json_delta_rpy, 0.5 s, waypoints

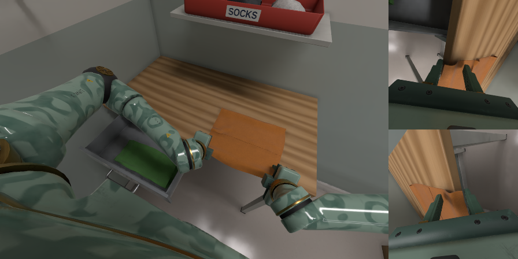R 419 -135 805, 64 -1 -77, -77 2 -64, 48. L 426 115 805, 64 -2 -77, 77 -2 64, 45. Base. Head 26 54. Camera 157 32 1302, 52 25 -81, 44 -90 0

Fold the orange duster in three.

{"right": {"position": {"x": -8.3, "y": 0.7, "z": 12.1}, "rotation": {"roll": 0.1, "pitch": -0.2, "yaw": 0.1}, "grip": 0.14}, "left": {"position": {"x": -9.3, "y": -0.5, "z": 12.0}, "rotation": {"roll": 0.1, "pitch": -0.1, "yaw": 0.0}, "grip": 0.14}}
